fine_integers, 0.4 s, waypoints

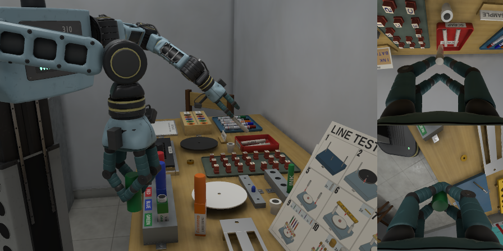R 519 -212 214, 0 0 -100, 99 15 0, 0, tips 19 0 127, 19 6 132, -19 0 127, -19 -6 133. L 418 514 177, 52 46 -72, -61 79 5, 9, tips 19 12 130, 19 -14 131, -19 -5 128, -19 6 128. Base. Camera 865 -627 487, -47 84 -29, 88 48 -2
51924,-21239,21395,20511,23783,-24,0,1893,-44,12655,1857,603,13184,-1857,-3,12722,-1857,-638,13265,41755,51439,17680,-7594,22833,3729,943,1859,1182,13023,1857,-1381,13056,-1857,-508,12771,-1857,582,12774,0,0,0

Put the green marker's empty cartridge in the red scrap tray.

51899,-21218,21429,20501,23795,-10,0,1799,3012,10002,1857,-4306,7169,-1857,-4129,7680,-1857,4335,6946,44930,58928,14386,-8088,20665,4417,0,1859,-231,12417,1857,958,11910,-1857,854,11961,-1857,-759,11972,-2,4,0
